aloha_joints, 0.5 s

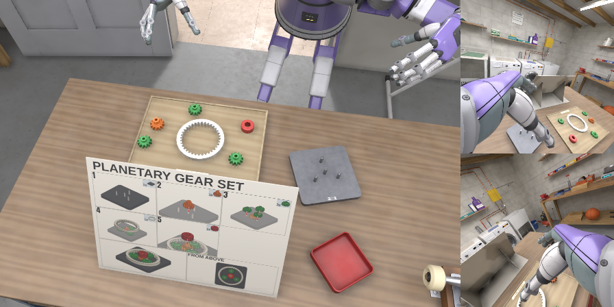R joints 57 82 17 144 -121 90 -52, 464 -305 275, 74 40 -53, 48 -88 0, 96, tips 15 -12 123, 21 106 124, 4 106 125, -13 107 122. L joints 89 71 -7 119 103 -70 56, 455 205 325, 11 -76 -64, -98 5 -22, 96, tips 15 12 123, 21 -106 124, 4 -106 125, -13 -107 122. Torso joints 311. Base. Camera 1124 22 905, -50 -14 -85, -27 96 0
[1.547, 1.239, -0.129, 2.080, 1.795, -1.224, 0.972, 1.00, 0.015, 0.012, 0.123, 0.021, -0.106, 0.124, 0.004, -0.106, 0.125, -0.013, -0.107, 0.122, 0.988, 1.436, 0.297, 2.510, -2.112, 1.567, -0.916, 1.00, 0.015, -0.012, 0.123, 0.021, 0.106, 0.124, 0.004, 0.106, 0.125, -0.013, 0.107, 0.122, 0.311, 0.000, 0.000, 0.000]

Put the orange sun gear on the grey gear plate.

[1.549, 1.239, -0.131, 2.081, 1.794, -1.225, 0.974, 1.00, 0.015, 0.012, 0.123, 0.021, -0.106, 0.124, 0.004, -0.106, 0.125, -0.013, -0.107, 0.122, 0.987, 1.433, 0.300, 2.510, -2.112, 1.569, -0.919, 1.00, 0.015, -0.012, 0.123, 0.021, 0.106, 0.124, 0.004, 0.106, 0.125, -0.013, 0.107, 0.122, 0.311, 0.007, -0.057, 0.000]
